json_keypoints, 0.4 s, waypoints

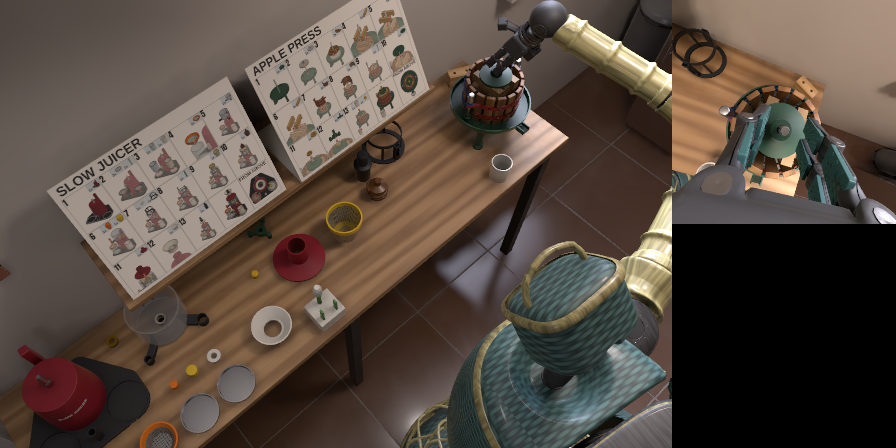R 813 -534 1037, 43 7 -90, 22 -97 3, 46. Base. Camera -47 446 2323, 45 -22 -87, -52 -85 -5
{"arm": {"points": [761.4, -541.5, 1145.7, 805.3, -501.6, 1036.3, 819.9, -565.5, 1038.5]}, "base": [0.0, 0.0, 0.000]}

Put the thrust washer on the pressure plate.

{"arm": {"points": [738.0, -482.5, 1174.7, 772.1, -444.1, 1060.5, 783.5, -514.9, 1062.6]}}
